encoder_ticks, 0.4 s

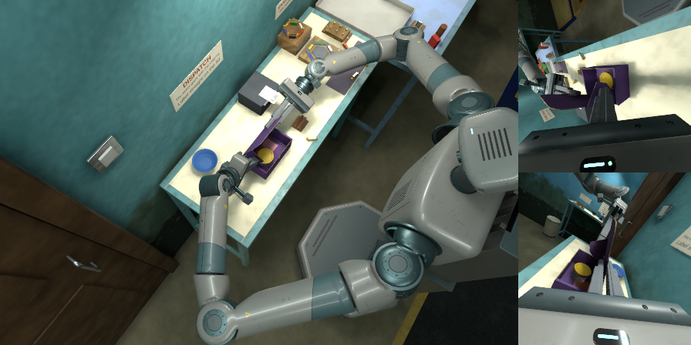R joints 53 49 -71 107 -44 30 -100, 576 -33 979, 12 97 -19, 91 -3 41, 7. L joints 72 51 -78 110 -73 56 -133, 555 101 967, -3 -71 -70, 3 70 -71, 0. Torso joints 717. Base. Camera 312 482 2083, 17 -30 -94, -84 -54 2
2654,2601,1244,3262,1551,2386,911,7,2864,2627,1163,3303,1220,2681,537,0,717,0,0,2048

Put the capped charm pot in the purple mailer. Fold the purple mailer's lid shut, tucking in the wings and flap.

2567,2606,1302,3307,1482,2339,739,7,2844,2636,1154,3318,1203,2662,535,0,717,0,0,2048
